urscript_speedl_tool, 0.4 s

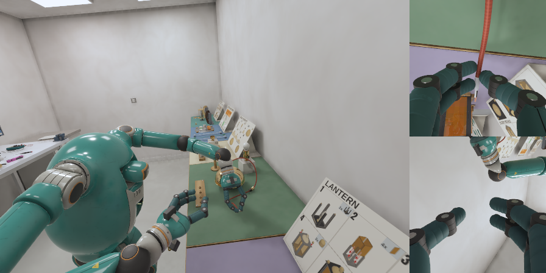R -54 344 473, 54 1 84, -84 -1 54, 28, tips 0 -23 146, 12 22 147, -12 22 147. L 92 541 656, 17 82 -54, 97 -6 22, 2, tips 0 10 146, 12 -9 148, -12 -10 146. Base. Camera 643, -3 30 95, 100 10 0

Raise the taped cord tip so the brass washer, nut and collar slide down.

speedl(in_tool([0.000, 0.000, 0.000, 0.00, 0.00, 0.00]), a=5) # right
rq_move(198) # right
set_thumb([0.000, 0.000, 0.000]) # right
set_index([0.000, 0.000, 0.000]) # right
set_middle([0.000, 0.000, 0.000]) # right
speedl(in_tool([-0.160, -0.008, -0.135, -0.16, -0.28, -0.06]), a=5) # left
rq_move(255) # left
set_thumb([0.000, 0.000, 0.000]) # left
set_index([0.000, 0.000, 0.000]) # left
set_middle([0.000, 0.000, 0.000]) # left
set_base([0.000, 0.000, 0.000])
